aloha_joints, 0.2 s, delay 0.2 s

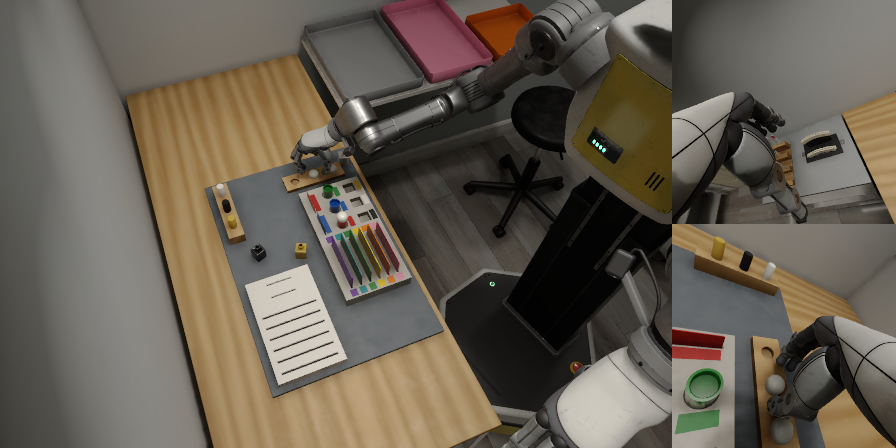R joints -16 30 9 106 6 -64 48, 410 -599 49, 4 1 -100, 69 -72 2, 43, tips 14 21 134, 26 80 136, 7 81 135, -11 43 71. L joints 72 58 -36 117 66 -103 62, 648 223 557, 0 0 -100, -100 0 0, 104, tips 9 10 133, 25 -112 135, 7 -113 135, -11 -113 131. Torso joints 868. Base. Camera 920 198 1156, -34 -46 -82, -81 59 0
[1.253, 1.020, -0.630, 2.039, 1.150, -1.790, 1.086, 1.00, 0.009, 0.010, 0.133, 0.025, -0.112, 0.135, 0.007, -0.113, 0.135, -0.011, -0.113, 0.131, -0.285, 0.529, 0.157, 1.849, 0.109, -1.112, 0.839, 0.42, 0.014, 0.021, 0.134, 0.026, 0.080, 0.136, 0.007, 0.081, 0.135, -0.011, 0.043, 0.071, 0.868, 0.000, 0.000, 0.000]

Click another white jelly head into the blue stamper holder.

[1.253, 1.020, -0.630, 2.039, 1.149, -1.790, 1.086, 1.00, 0.009, 0.010, 0.133, 0.025, -0.112, 0.135, 0.007, -0.113, 0.135, -0.011, -0.113, 0.131, -0.283, 0.518, 0.154, 1.816, 0.107, -1.077, 0.836, 0.26, 0.015, 0.030, 0.135, 0.026, 0.070, 0.136, 0.007, 0.072, 0.136, -0.011, 0.044, 0.071, 0.868, 0.000, 0.000, 0.000]
